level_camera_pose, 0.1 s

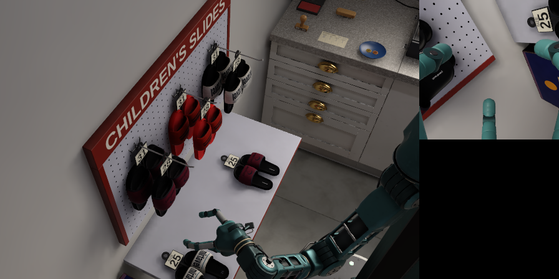R -39 1228 600, -75 54 38, -15 43 -89, 102, tips 0 -56 153, 57 33 152, -48 28 152. Camera 1444, -1 79 62, 100 1 0
R490807400425554538485543411102t500500500i500500500m500500500

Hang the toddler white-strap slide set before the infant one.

R488817398435568533492537407102
